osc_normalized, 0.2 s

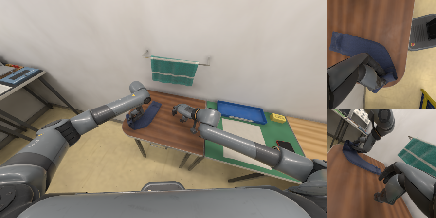R 500 -101 893, 24 19 -95, 72 62 31, 39, tips 17 19 124, 26 75 125, 6 75 125, -15 75 121. L 512 191 856, -36 70 -62, -28 55 79, 1, tips 14 -36 124, 24 -52 125, 6 -55 124, -13 -48 121. Base. Head -2 52. Camera 126 -2 1443, 62 -2 -78, -3 -100 0

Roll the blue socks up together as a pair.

[0.000, 0.000, 0.000, 0.000, 0.000, 0.000, 0.18, 0.000, 0.000, 0.000, 0.000, 0.000, 0.000, 0.000, 0.000, 0.000, 0.000, 0.000, 0.000, 0.024, -0.051, -0.032, 0.069, 0.026, 0.021, 1.00, 0.000, 0.000, 0.000, 0.000, 0.000, 0.000, 0.000, 0.000, 0.000, 0.000, 0.000, 0.000, 0.000, 0.000, 0.000, 0.000, 0.000]
